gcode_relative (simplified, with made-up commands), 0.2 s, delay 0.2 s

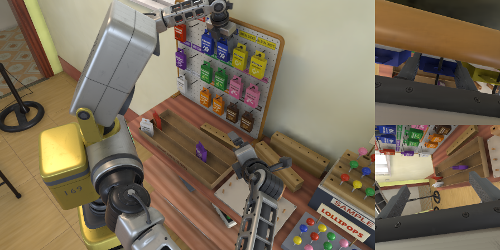R 405 -126 355, 23 85 -47, 26 -52 -81, 110. L 591 342 424, 28 12 -95, 39 -92 0, 57. Base. Camera 62 -569 1002, 26 66 -70, 92 -38 -1

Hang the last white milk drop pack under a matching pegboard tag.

T2 G91 G1 X0.0 Y0.0 Z0.0 A0.0 B0.0 C0.0 S66.5
